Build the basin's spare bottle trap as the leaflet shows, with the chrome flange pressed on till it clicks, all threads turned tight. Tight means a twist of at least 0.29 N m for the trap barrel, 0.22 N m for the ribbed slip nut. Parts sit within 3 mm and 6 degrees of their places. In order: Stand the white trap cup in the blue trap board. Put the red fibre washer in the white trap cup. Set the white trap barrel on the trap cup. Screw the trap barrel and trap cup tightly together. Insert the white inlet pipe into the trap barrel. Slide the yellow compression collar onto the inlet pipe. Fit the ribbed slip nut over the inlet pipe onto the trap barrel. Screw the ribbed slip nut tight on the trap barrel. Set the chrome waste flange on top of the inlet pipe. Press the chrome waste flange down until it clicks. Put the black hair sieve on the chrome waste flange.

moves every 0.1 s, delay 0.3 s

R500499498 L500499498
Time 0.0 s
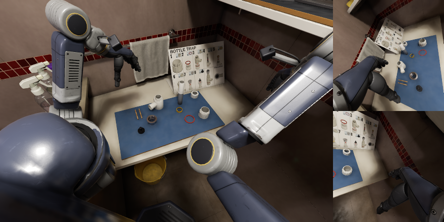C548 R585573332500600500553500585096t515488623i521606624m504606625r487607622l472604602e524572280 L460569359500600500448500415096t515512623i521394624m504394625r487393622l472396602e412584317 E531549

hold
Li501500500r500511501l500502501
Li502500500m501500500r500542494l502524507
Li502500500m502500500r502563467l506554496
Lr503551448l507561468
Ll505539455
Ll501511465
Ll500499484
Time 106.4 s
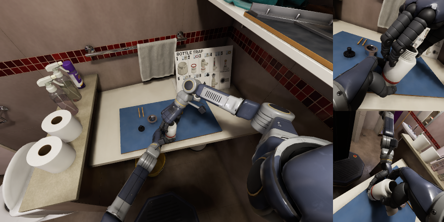C551 R503642340498600503414500450052t515513624i523579625m506580626r490543556l478542551e585586308 L502664339574555540548500412052t515487624i524421625m507419625r491459558l479460553e445627224 E486552

R498499498500546500500
R498499499500546499500e491529477 Lr500499499l500499499
R498500500500548499500
R498499500500550499500
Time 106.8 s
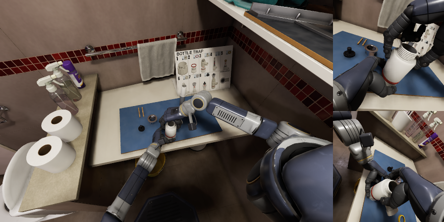C551 R502642339500600503403500523052t515513624i523579625m506580626r490543556l478542551e594593294 L502664339574555540548500412052t514487624i524421625m507419625r490458557l479460552e445627225 E486552

R499499500500551499500
R499500500500552499500 Lt505463491
R500500500500552499500e450521508
R500501499500552498500
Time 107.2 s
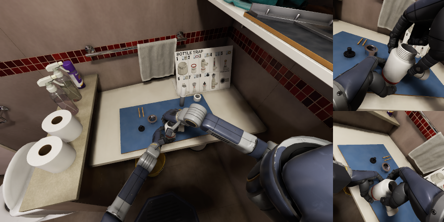C551 R502642339502600502442499582052t515513624i523579625m506580626r490543556l478542551e585608284 L502664339574554540548500412052t515487624i524421625m507419625r490457556l478459551e445627225 E486552

R500501499499552498500e452502525
R500500498499541499500
R500499497500519499500
hold
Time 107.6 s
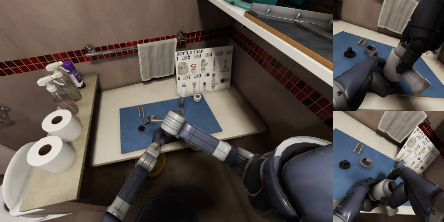C551 R502642340502600501518499598052t515513624i523579625m506580626r490543556l478542551e565618285 L502664339574555540548500412052t516487624i524421625m507419625r490457556l478459551e445627225 E486552

R500499497499501499500
Rt502537491
hold
Lt501481497i499509499m499510498
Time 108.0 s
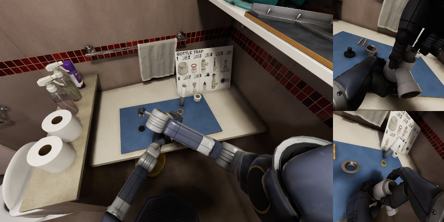C551 R502642340503600500552499586052t515513624i523579625m506580626r490543556l478542551e556618290 L502664339574555540548500412052t516487624i524421625m507419625r490457556l478459551e446627224 E486552

Lt499500500i500501500m500501500
Lt500501500i500498500m500499500
Lt500502500i500497500m500497500
R500499499 Lt501502500i500496500m500496500
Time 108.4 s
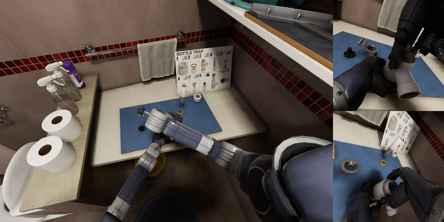C551 R502642340503600500553499585052t515513624i523579625m506580626r490543556l478542551e555617291 L502664339574555540548500412053t516488624i524421625m507419625r490457556l478459551e446627225 E486552

Lt500507500i500493500m500492500r500501502l500501501
Lt500505500m500496500r500503503l501503503
Lt499502500r500502506l501502505
R500499499500488500500 L500499498m499501500r500501504
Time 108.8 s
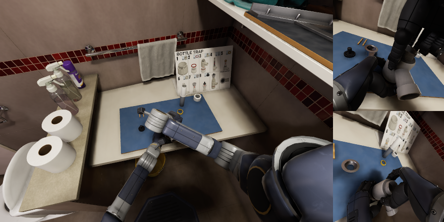C551 R502642340503600499552499585052t514512624i523579625m506579625r490543556l478542551e555617291 L502664339574555540548500412060t516492624i524417625m507416625r490457556l478459551e446627225 E486552

R500500499500467500500e529502484 L501499497t499498500r500500503l500500502
R501499498500453500500 Lr500500502l500500502
R501498497500449501500e545494480 Lt500499500r500500502
R500499498500448501500 Lr500500502
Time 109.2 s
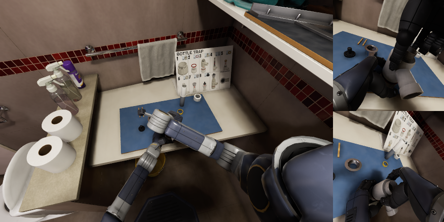C551 R502642340503600499539499592052t514512624i523579625m506579625r490543556l478542551e557618289 L503664339574555540548500412068t515495624i524412625m506413625r490460562l479461556e446627224 E486552

R500500498500448500500e548475500 Lr500500502l501500502
R500499498500449500500 Lr500500502
R501499498499450501500 L499500498r500500502l500500502
R501499499499452501500
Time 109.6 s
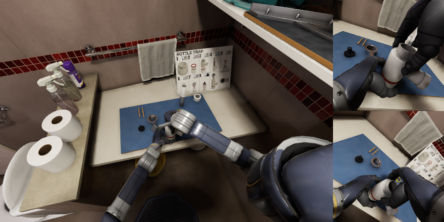C551 R502642340503600502463500593052t514512624i523579625m506579625r490543556l478542551e576615282 L502664339574555540548500412067t515494624i524412625m506413625r490460564l479461557e445627225 E486552

R501499500500454501500
R500498500500455501500
R500497500500454501500
R499497500500453501500
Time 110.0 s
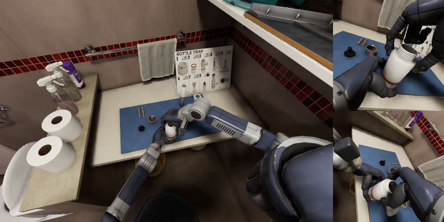C551 R503643339502600503409501542052t514512624i523579625m506579625r490543556l478542551e593598289 L502664339574555540548500412067t515494624i524412625m506413625r490460566l478461560e445627224 E486552

R499498500500451501500
R499499500500449500500
R499499500500448500500e462483537
R499498500500448500500
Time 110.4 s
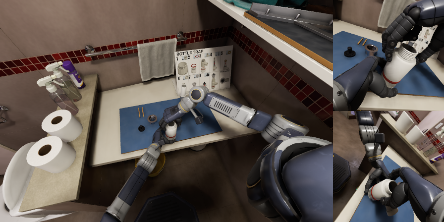C551 R503642339499600503404500472052t514512624i523579625m506579625r490543556l478542551e590589301 L502664339574555540548500412067t515494624i524412625m506413625r490460566l478461560e445627224 E486552

R499498500500449500500e455482529 L500499498
R499499499500451501500
R500499499500469500500
R500499499501489500500
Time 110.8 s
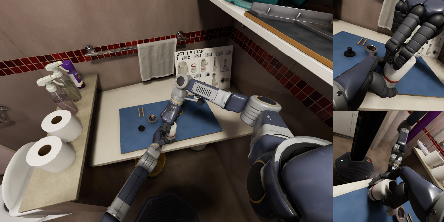C551 R503642340497600501453499412052t514512624i523579625m506579625r490543556l478542551e574583316 L502664339574555540548500412067t515494624i524412625m506413625r490460566l478461560e445627224 E486552

R501499499501498500500
hold
hold
hold
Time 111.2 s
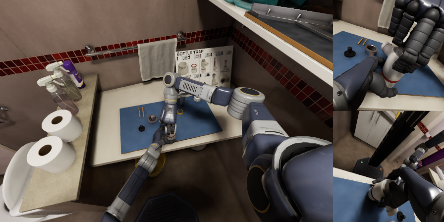C551 R503642340496600500489499401052t514512624i523579625m506579625r490543556l478542551e563579322 L503664339574555540548500412067t515494624i524412625m506413625r490460566l478461560e445627224 E486552

hold
hold
Lt500495500i499505500m500505500
hold
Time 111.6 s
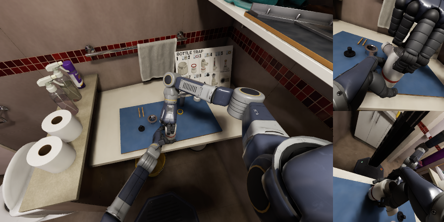C551 R503642340496600500489499401052t514512624i523579625m506579625r490543556l478542551e563579322 L503664339574555540548500412067t515494624i524412625m506413625r490460566l478461560e445627224 E486552

Li500505500m500505500
Lt500496500i500505500m500499500
Lt500496500i500505500m500499500
Lt500496500i500499500
Lt501489499i499506500m500507499r500500499l501500499
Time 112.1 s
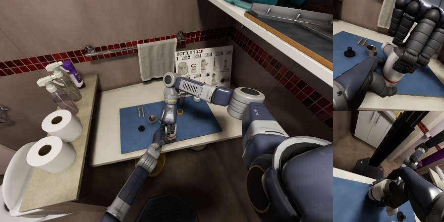C551 R503642340496600500489499401052t514512624i523579625m506579625r490543556l478542551e563579322 L503664339574555540548500412058t515489624i524417625m506417626r490460566l478461560e445627224 E486552

Lt502476496i499513498m500514497r500500497l501500497
Lt503466492i498520497m500519496
Lr500500497l501500497
R500499499501512500500e509500498 L499499499t502465491i498521497m499519496r500500497l501500497
R500500498501533500500 Lr500500497
R500500497501547500500e541515478 L499499499t503465490r500500497l500500498
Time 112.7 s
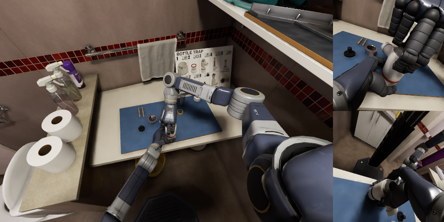C551 R503642340496600500489499401052t514512624i523579625m506579625r490543556l478542551e563579322 L503664339574555540548500412053t515486624i524419625m506418625r490460564l479461557e445627224 E486552

R500499497501552500500 Li499520496r500500497l500500498
R500499498500552500500e541516468
R499499498500552500500i499482497
R498499498501552500500e532510467 Lr499499498l500499499
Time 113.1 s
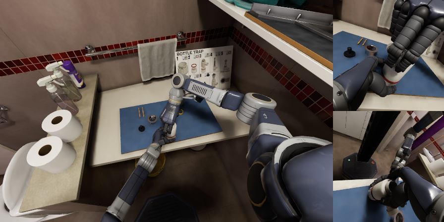C551 R503642339497600502449500414052t513512624i523579625m506580625r490543556l478542551e574582317 L503664339574555540548500412052t514486624i523420626m506418625r491460560l479461554e446627224 E486552

R498500498501550500500
R499500498500547500500
R499500499500545499500t505537491 Lt504464490r500499499l500499499
R498500499500544499500
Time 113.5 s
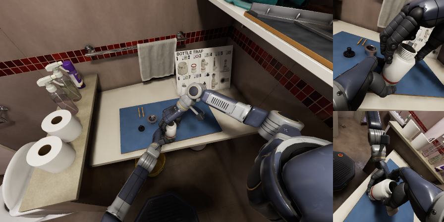C551 R502642339499600504403500476052t513512624i524579625m506580625r490543556l478542551e590588302 L502664339574555540548500412052t514486624i524420625m506419625r490460558l479461553e445627224 E486552

R498500499501545500500e489532478
R498499499501547500500 Li498518497r500498499l500499499
R498499500500549499500
R498499500500551499500
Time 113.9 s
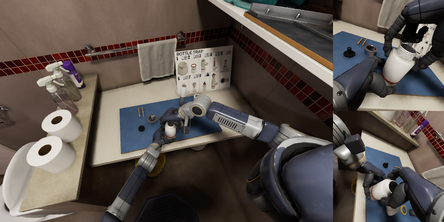C551 R502643339501600503410500544052t514512624i524579625m506580625r490543556l478542551e594593293 L502664339574555540548500412052t514486624i524421625m506419625r490459557l478459551e445627225 E486552

R499499500501552499500
R500500500501553499500e449520508
R500500500500553499500t505537490
R500500500500552499500e452502522 Lt505464490
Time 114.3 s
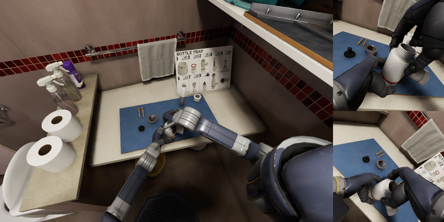C551 R502642340503600501463500593052t514512624i524579625m506580625r490543556l478542551e580611285 L502664339573555540548500412052t514486624i524420625m506419625r490457556l478458550e445627225 E486552

R500500498501536499500
R500499498501515499500
hold
hold
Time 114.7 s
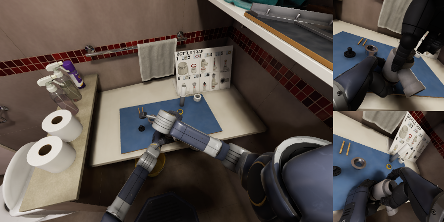C551 R502643340503600499541500591052t515512624i524579625m506580625r490543556l478542551e559617290 L502664339574555540548500412052t514486624i524420625m506419625r490457556l478458550e446627225 E486552

hold
hold
hold
L499499499
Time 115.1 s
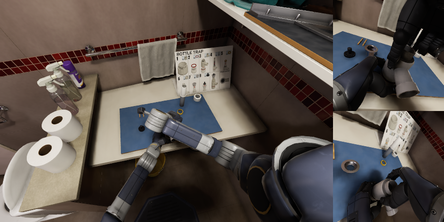C551 R502643340503600499553499585052t515513624i524579625m506580625r490543556l478542551e556617292 L502664339574555540548500412052t515486624i524420625m506419625r490457556l478458550e445627225 E486552

hold
L500499499
hold
hold
Lt503476495i498512498m500512497
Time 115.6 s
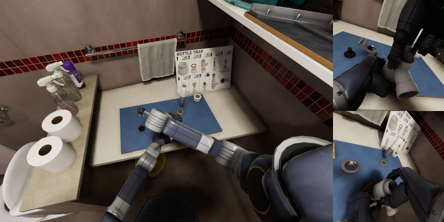C551 R502643340503600499552499585052t516513624i524579625m506580625r490543556l478542551e556617292 L502664339574555540548500412052t515486624i524420625m506419625r490457556l478458550e446627225 E486552

Lt501494500i500503500m500503500
Lt500501500i500499500m500499500
Lt500502500i500497500m500497500
Lt500502500i500496500m500496500
Lt501505500i500495500m500495500r500500501l500500501
Lt501507500i500494500m500495500r500502504l500501503
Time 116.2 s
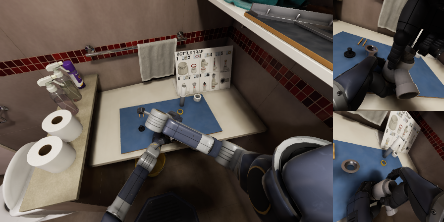C551 R502643340503600499552499585052t516513624i524579625m506580625r490543556l478542551e556617292 L502664340574555540548500412056t514489624i524419626m506417625r490457556l478458550e446627225 E486552

Lt501504500i500497500m500498500r500501504l501503504
Lr500502506l500501504
Lt500499500r500501505l500501502
R500499499500493500500 Lr500500504l500500502
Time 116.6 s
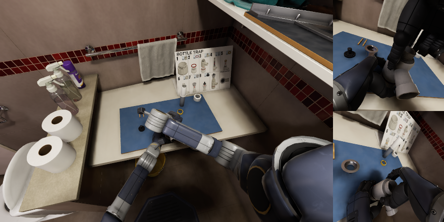C551 R502643340503600499552499585052t516513624i524579625m506580625r490543556l478542551e556617292 L502664340574555540548500412067t515494624i524413626m506412625r490458558l478459552e446627225 E486552

R500499499500473500500 L501499497r500500502
R500499498500456500500t502537491e538500481 Lr500500502l501500502
R500498497500450500500
R500498497500449500500e548486488 Ll501500502
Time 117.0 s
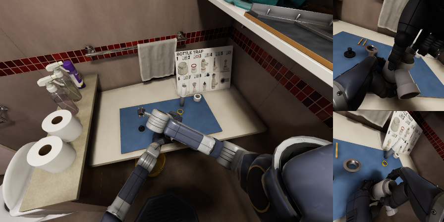C551 R502643340503600499543499590052t516513624i524579625m506580625r490543556l478542551e557617291 L502664339574555540548500412067t515494624i524413626m506412625r490459564l478461556e446627225 E486552

R500499498500448501500 Lr500500501l500500502
R501499498500449501500
R501499498500451500500
R501499498499453500500
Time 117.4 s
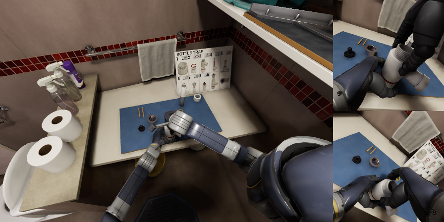C551 R502643340504600502469500595052t515512624i524579625m506580625r490543556l478542551e575615284 L502664339574555540548500412067t515494624i524413626m506412625r490459565l479461558e445628225 E486552

R501499499499455501500
R501498500500457501500
R501497501500457501500
R499497501500455501500
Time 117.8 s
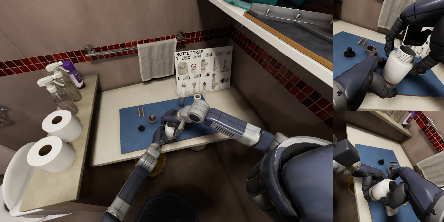C551 R502643339503600503412501548052t515512624i524579625m506580625r490543556l478542551e592599289 L502664339574555540548500412067t515494624i524413626m506412625r490459566l478461559e445627225 E486552

R499498500500454501500
R499498499500451500500
R500498500500449500500e465487535
R500499500500448500500
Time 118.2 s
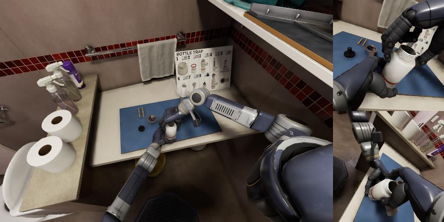C551 R503643339500600504401500483052t515512624i524579625m506580625r490543556l478542551e592588300 L502664339574555540548500412067t515494624i524413626m506412625r490459566l478461559e445627224 E486552

R500499500500448500500e456483532
R500499500500449500500
R500498500500457500500
R499498499500477500500
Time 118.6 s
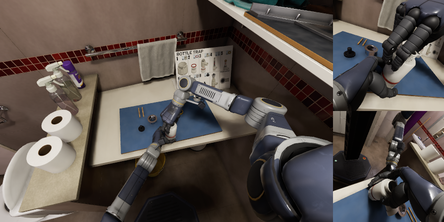C551 R503643339497600502442500418052t515512624i524579625m506580625r490543556l478542551e578583314 L502664339574555540548500412067t515494624i524413626m506412625r490459566l478461559e445627224 E486552

R500499499
hold
hold
hold
